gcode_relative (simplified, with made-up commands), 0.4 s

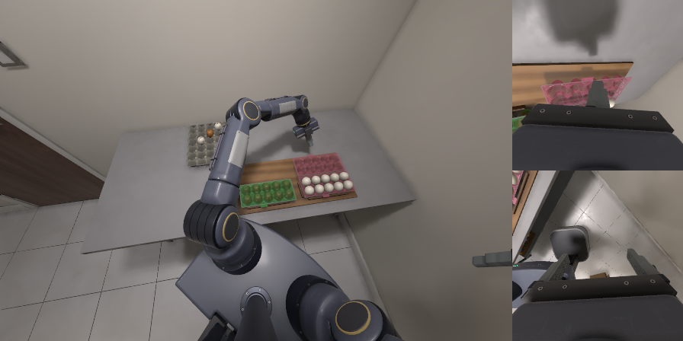R 326 -397 1156, 0 0 -100, 0 -100 0, 110. L 663 143 898, 3 -52 -86, 74 -56 37, 0. Base. Head 35 58. Camera 30 39 1568, 43 30 -85, 57 -82 0

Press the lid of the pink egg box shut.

T2 G91 G1 X2.1 Y-0.3 Z-14.2 A-1.0 B-0.3 C0.3 S0.3
